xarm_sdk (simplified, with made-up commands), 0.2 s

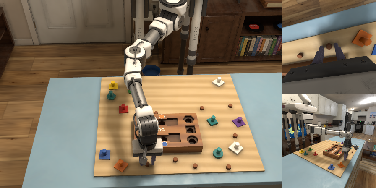R 909 -148 33, 0 0 -100, 1 -100 0, 34. Base. Camera 1590 -194 1093, -71 2 -71, 3 100 0
arm.set_servo_cartesian([909.0, -148.3, 33.3, -179.7, -0.1, 0.5])
arm.set_gripper_position(263)
base.move(0.0, 0.0, 0.0)

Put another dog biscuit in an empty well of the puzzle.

arm.set_servo_cartesian([908.3, -148.3, 29.0, -179.7, -0.1, 0.8])
arm.set_gripper_position(217)
base.move(0.0, -0.1, 0.0)
